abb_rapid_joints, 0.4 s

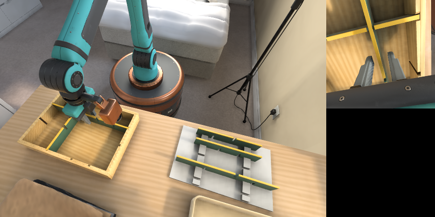R joints 9 3 110 0 66 -87, 655 -97 47, 0 0 -100, -98 21 0, 29. Camera 950 201 616, -55 -4 -84, -11 99 3
MoveAbsJ [9.4,3.2,110.4,0.2,66.3,-87.5], vmax, fine, tool0;
g_MoveTo 29.2;

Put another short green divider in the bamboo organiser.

MoveAbsJ [9.0,2.4,108.5,0.2,69.0,-87.0], vmax, fine, tool0;
g_MoveTo 28.9;
